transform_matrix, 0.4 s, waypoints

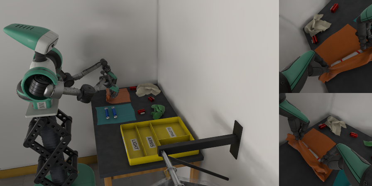R 446 277 59, -25 30 -92, 95 27 -17, 0, tips 14 47 124, 23 49 125, 5 50 126, -13 47 122, -28 49 110. L 452 430 61, -31 0 -95, -95 0 31, 0, tips 12 -42 126, 18 -54 126, 5 -53 126, -12 -47 122, -28 -49 110. Base. Camera 329 -1633 1069, 16 87 -47, 98 -19 -3
right matrix: -0.194 0.949 -0.249 0.446 0.916 0.266 0.300 0.277 0.351 -0.170 -0.921 0.059; gripper: 0.000; thumb: 0.014 0.047 0.124; index: 0.023 0.049 0.125; middle: 0.005 0.050 0.126; ring: -0.013 0.047 0.122; little: -0.028 0.049 0.110
left matrix: 0.004 -0.952 -0.307 0.452 -1.000 -0.004 -0.003 0.430 0.002 0.307 -0.952 0.061; gripper: 0.000; thumb: 0.012 -0.042 0.126; index: 0.018 -0.054 0.126; middle: 0.005 -0.053 0.126; ring: -0.012 -0.047 0.122; little: -0.028 -0.049 0.110
base: 0.000 0.000 0.000

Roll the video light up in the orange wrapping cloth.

right matrix: -0.177 0.949 -0.260 0.452 0.912 0.258 0.319 0.277 0.370 -0.180 -0.911 0.056; thumb: 0.017 0.058 0.118; index: 0.020 0.042 0.122; middle: 0.005 0.045 0.123; ring: -0.013 0.049 0.122; little: -0.028 0.051 0.110
left matrix: 0.004 -0.950 -0.312 0.458 -1.000 -0.004 -0.002 0.430 0.001 0.312 -0.950 0.059; thumb: 0.019 -0.076 0.110; index: 0.020 -0.034 0.119; middle: 0.005 -0.044 0.122
